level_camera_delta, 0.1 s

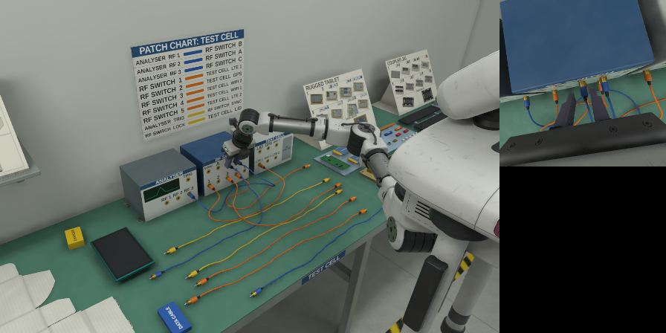R -51 739 1223, -27 90 33, 77 0 63, 28. Base. Camera 1666, 1 52 85, 100 -2 0

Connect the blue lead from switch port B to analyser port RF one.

R500472466500491500503 B500500500
